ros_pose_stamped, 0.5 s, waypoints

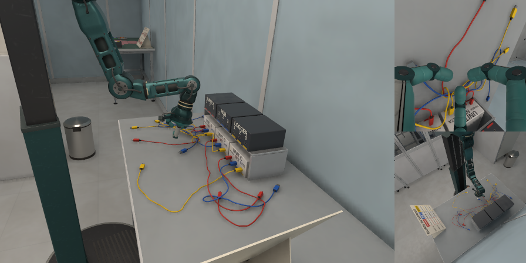R 383 -63 91, 3 57 -82, 51 70 51, 26, tips 0 -21 136, 18 11 136, -18 10 136. Base. Camera -112 -1034 596, 48 77 -42, 85 -52 3
pose: {position: {x: 0.3833, y: -0.0628, z: 0.0908}, orientation: {x: -0.256, y: -0.919, z: -0.293, w: 0.064}}
gripper: {position: 0.0256}
thumb: {thumb_x: 0.0000, thumb_y: -0.0211, thumb_z: 0.1362}
index: {index_x: 0.0184, index_y: 0.0106, index_z: 0.1361}
middle: {middle_x: -0.0182, middle_y: 0.0105, middle_z: 0.1361}
base: {forward: 0.0000, left: 0.0000, turn_left: 0.000}

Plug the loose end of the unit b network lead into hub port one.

pose: {position: {x: 0.3702, y: -0.0712, z: 0.0819}, orientation: {x: -0.010, y: -0.972, z: -0.168, w: 0.164}}
gripper: {position: 0.0259}
thumb: {thumb_x: 0.0000, thumb_y: -0.0213, thumb_z: 0.1363}
index: {index_x: 0.0187, index_y: 0.0106, index_z: 0.1363}
middle: {middle_x: -0.0184, middle_y: 0.0106, middle_z: 0.1362}
base: {forward: 0.0001, left: 0.0000, turn_left: 0.000}
